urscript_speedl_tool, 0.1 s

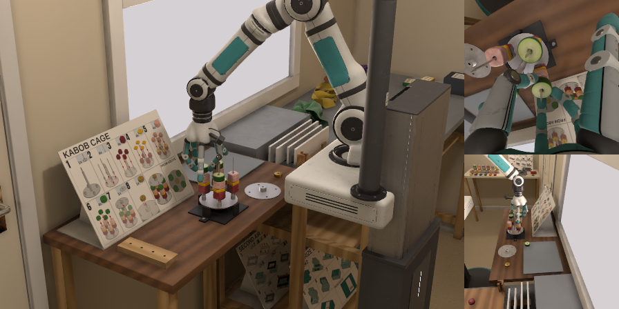R -88 903 1951, 0 100 0, -94 0 34, 32, tips 0 -23 147, 108 -35 134, 14 19 146, -14 20 147, -104 -34 137. Base. Camera 1918, 0 41 91, 100 0 0

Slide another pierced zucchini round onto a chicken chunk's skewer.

speedl(in_tool([0.002, -0.003, 0.012, 0.00, 0.00, 0.00]), a=5)
rq_move(227)
set_thumb([0.000, 0.000, 0.000])
set_index([0.000, 0.000, 0.000])
set_middle([0.000, 0.000, 0.000])
set_ring([0.000, 0.000, 0.000])
set_little([0.000, 0.000, 0.000])
set_base([0.000, 0.000, 0.00])
